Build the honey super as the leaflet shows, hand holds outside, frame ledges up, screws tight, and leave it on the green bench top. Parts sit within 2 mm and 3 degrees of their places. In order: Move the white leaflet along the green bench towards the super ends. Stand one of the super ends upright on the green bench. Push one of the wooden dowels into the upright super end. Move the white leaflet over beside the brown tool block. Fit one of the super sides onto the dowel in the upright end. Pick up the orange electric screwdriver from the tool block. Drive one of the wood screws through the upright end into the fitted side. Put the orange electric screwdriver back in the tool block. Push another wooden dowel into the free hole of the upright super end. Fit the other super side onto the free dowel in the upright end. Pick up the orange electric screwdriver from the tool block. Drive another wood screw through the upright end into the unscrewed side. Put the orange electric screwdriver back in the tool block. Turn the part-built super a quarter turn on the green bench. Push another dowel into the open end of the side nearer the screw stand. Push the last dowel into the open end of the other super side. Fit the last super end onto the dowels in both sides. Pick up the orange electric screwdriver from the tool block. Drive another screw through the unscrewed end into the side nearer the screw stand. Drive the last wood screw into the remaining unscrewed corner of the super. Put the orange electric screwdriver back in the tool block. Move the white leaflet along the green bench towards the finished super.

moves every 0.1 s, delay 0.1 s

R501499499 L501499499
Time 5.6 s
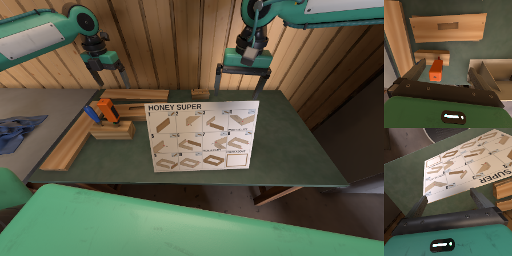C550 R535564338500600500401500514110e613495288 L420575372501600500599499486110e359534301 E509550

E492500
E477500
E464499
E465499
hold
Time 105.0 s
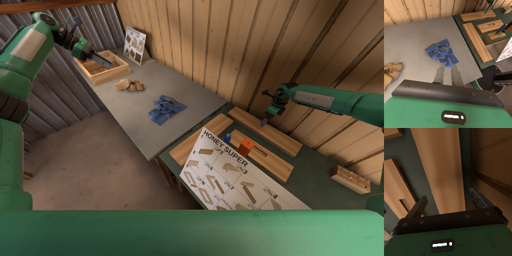C550 R613646384500600499573501568110e638555301 L401571412568571519526500403018e372554311 E500550

R500504499501500500500
hold
hold
hold
hold
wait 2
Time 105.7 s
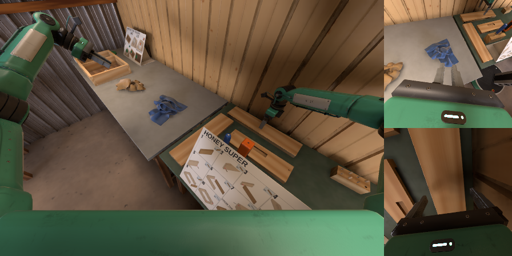C550 R613648385500600500573500568110e638557301 L401571412568571519526500403018e373554311 E500550

R498499499
R498499500
hold
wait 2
R500508498499500502500
R500516498497499503500
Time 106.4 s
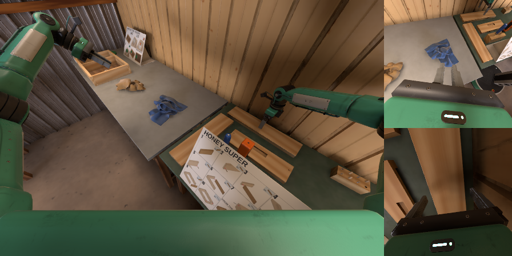C550 R613649385500600500573500568110e637557302 L401571412568571519526500403018e373554311 E500550

R500519499496499503500
R499517500497499503500
R500513499499500502500
R500509498
R498504497
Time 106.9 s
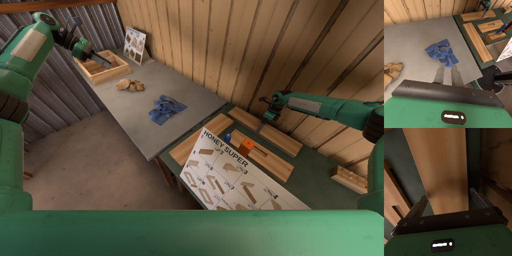C550 R613658385495600495573507568110e634563304 L401571412568571519526500403018e372554311 E500550

R497501496
R498500497501500499500
R499501498503500497500
R499501498503500497500
R499502498503500497500
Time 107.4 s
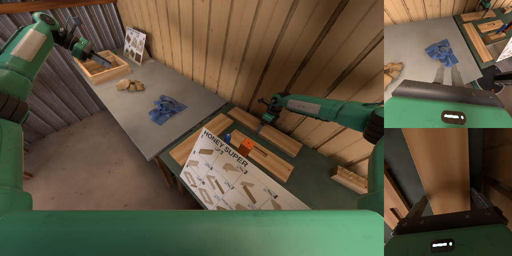C550 R612659384498600498573503569110e635562303 L401571412568571519526500403018e372554311 E500550

R499504498
R500508499e494501506
R500511499e493504507
R500511499
hold
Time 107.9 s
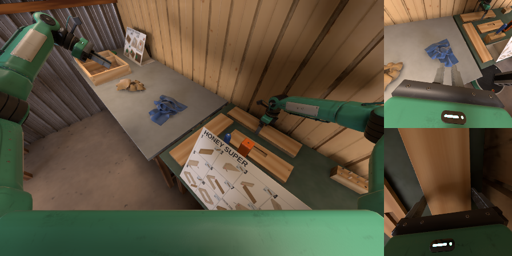C550 R612662384500600500573500569110e635562305 L401570412568571519526500403018e373554311 E500550

R500503499
hold
hold
hold
R500500499500500500490 L519495490505505503504
R500500499500500500490 L538491481510511505512
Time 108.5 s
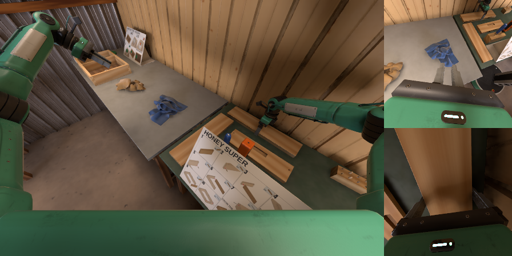C550 R612663384500600500573500569110e634563305 L401570412568571519526500403018e373554311 E500550

R500500499500500500490 L546489477512513506500
R500498499 L547488477512513506504e492500493
R500488499 L546488478512513506500
R500475498 L546488478512514506508
R498464499500500501500 L544488477511514506500
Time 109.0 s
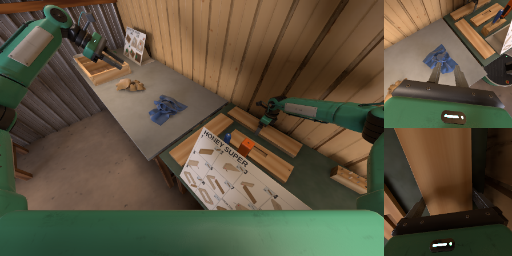C550 R612663384500600499573500569110e634562304 L423566402564574519504522402034e366556305 E500550

R494459498500501502500 L545488476511514506504
R484457495499503506500 L545488477511514506500
R473455492497504510500 L545488478511515506508e509495509
R466455489495504511500e502493499 L545488478511515506500e511492510
R462456488495504512500e500490499 L545489477511515506504e512493513
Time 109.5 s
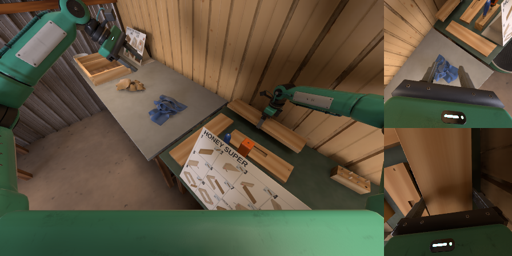C550 R604641381490599496575510565110e639554300 L449560389560578519473541413054e369554308 E500550

R460458488495504512500e499489500 L544490477510514506500e516495515
R458457488495505512500e498488502 L545488477510515505500e518492515
R457460487494505512500e497492503 L545489477510515505500e519491515
R458461487495504512500e497493503 L544489478510514506500
R457461487495504512500 L545488478510515506500
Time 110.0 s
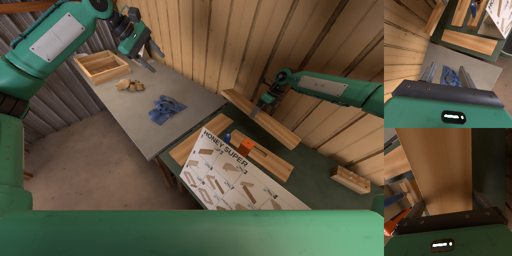C550 R583620376469594488577532556110e639548299 L473554378556581518447552433058e378549315 E500550

R456461487494504512500 L545488477510515506500
R456462487494504511500 L544488478510515506500
R455462487494504511500 L544489478509515506500e531484516
R454462486493504512500 L543489478509515506500
R456462487493504512500 L538490480508513505500
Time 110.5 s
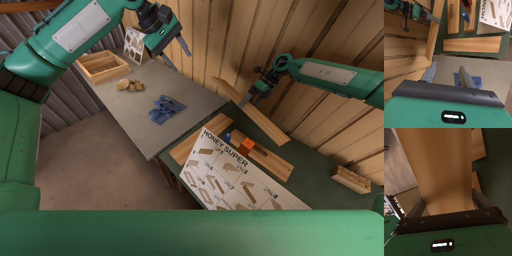C550 R562603370452586483573550546110e638545300 L495549368551584518427554457058e390543322 E500550

R456462487493503511500e491494509 L524493487505508503500
R456462487493503511500e490494510
R454461487493503511500e490496510 L498499498
R455461487493503511500e489497511 L497499498500500499500
R456461487493503512500e489498511
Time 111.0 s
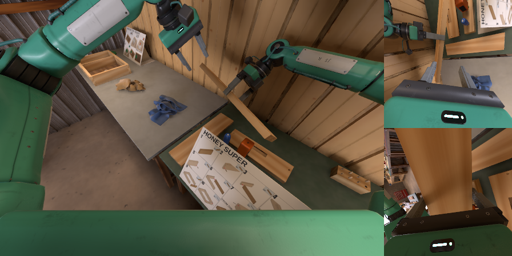C550 R539584363435572476564569533110e634543304 L506547363549585518420552471058e398539325 E500550

R458461487493503512500e488497511
R461463488493503511500
R466467489493502509500
R478478493496501506500
R492491497
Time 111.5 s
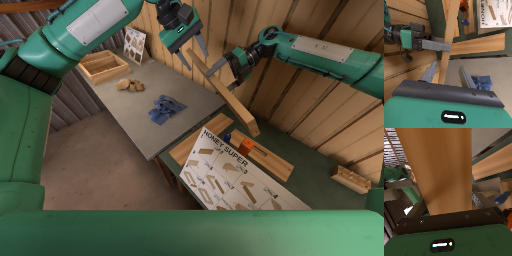C550 R517564357421554471551584518110e629540309 L506546363550585518420553471058e398539325 E500550

R499497499
hold
hold
hold
hold
hold
